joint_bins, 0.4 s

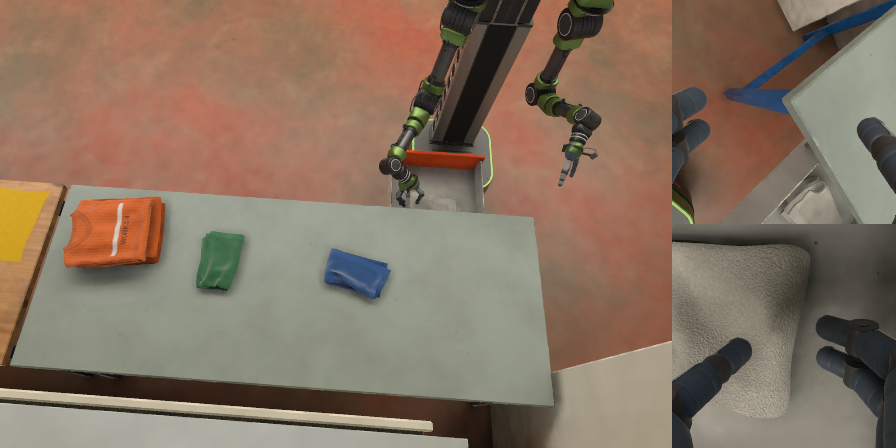R joints 26 16 70 53 -98 57, 576 -314 708, 30 21 -93, 7 -98 -20, 42, tips 0 -30 146, 12 29 147, -12 29 147. L joints 15 -2 132 38 -69 129, 557 262 977, 57 1 -82, 68 -57 46, 100, tips 0 59 146, 12 -58 147, -12 -58 146. Torso joints 571. Base. Camera 1550 -611 2599, -40 -2 -91, -7 100 2

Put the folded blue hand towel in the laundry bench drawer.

128 127 131 128 126 130 85 128 128 128 128 128 128 128 128 128 128 129 129 127 126 130 202 128 128 128 128 128 128 128 128 128 156 128 128 128
